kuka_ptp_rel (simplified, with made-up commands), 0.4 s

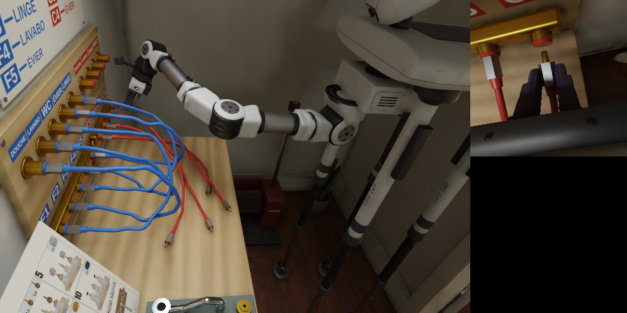R joints -11 93 78 70 -65 -88 -56, 912 -250 165, 46 0 -89, -2 -100 -1, 18. Torso joints 641. Camera 737 754 709, -19 -78 -60, -98 15 12

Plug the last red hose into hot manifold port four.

PTP_REL {A1 2.02, A2 -0.08, A3 -0.14, A4 -5.18, A5 0.36, A6 1.31, A7 2.94}
GRIP(0.4)
